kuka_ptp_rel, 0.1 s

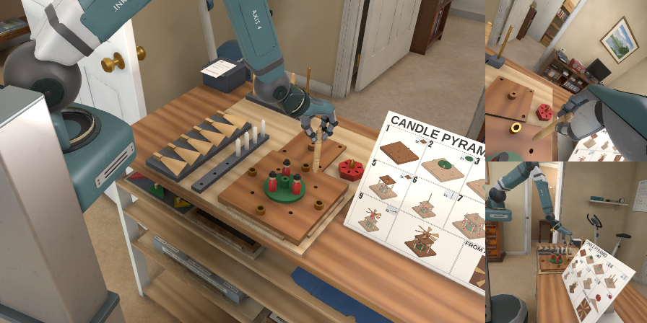R joints 42 47 115 -28 1, 491 -367 188, 12 -10 -99, 73 -67 16, 7, tips 16 37 124, 24 59 125, 6 58 125. Torso joints 810. Base. Camera -418 -545 843, 72 30 -63, 38 -92 -1

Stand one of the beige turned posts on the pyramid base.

PTP_REL {A1 0.37, A2 0.75, A3 -0.07, A4 -0.71, A5 -0.24}
GRIP(0.0)
